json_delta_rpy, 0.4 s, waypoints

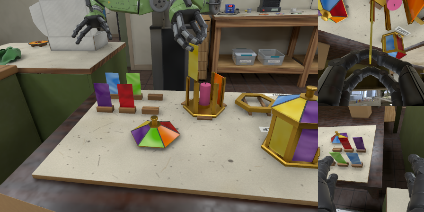R 309 -316 241, 85 17 -50, 15 -99 -9, 126, tips 18 -74 147, 18 74 147, -18 74 147, -18 -74 147. L 538 123 256, 61 36 -71, -51 86 0, 0, tips 18 5 146, 18 -7 146, -18 -5 145, -18 5 146. Base. Camera 1193 120 395, -87 -15 -48, -15 99 -4

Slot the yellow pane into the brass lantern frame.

{"right": {"rotation": {"roll": 0.0, "pitch": -0.1, "yaw": 0.0}}, "left": {"position": {"x": -0.9, "y": -1.4, "z": -59.8}, "rotation": {"roll": 0.0, "pitch": 0.1, "yaw": -0.6}, "thumb": {"thumb_x": 0.0, "thumb_y": -22.8, "thumb_z": -13.9}, "index": {"index_x": 0.0, "index_y": 33.4, "index_z": -22.2}, "middle": {"middle_x": 0.0, "middle_y": 32.0, "middle_z": -22.1}, "ring": {"ring_x": 0.0, "ring_y": -32.8, "ring_z": -22.9}}, "base": {"forward": -0.1, "left": -0.2, "turn_left": 0.0}}
